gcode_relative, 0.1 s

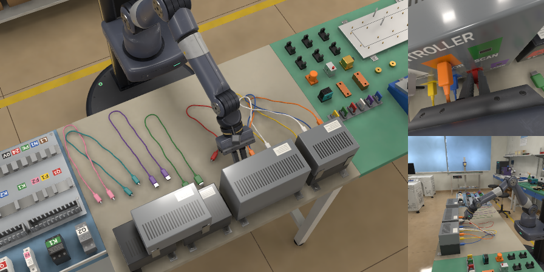R 733 53 50, 64 -2 -77, -2 -100 0, 13. Base. Camera 1267 -398 1503, -42 24 -88, 46 89 2

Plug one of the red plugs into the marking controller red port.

G91 G1 X-0.4 Y0.1 Z-0.3 A0.0 B0.0 C0.0 S0.0
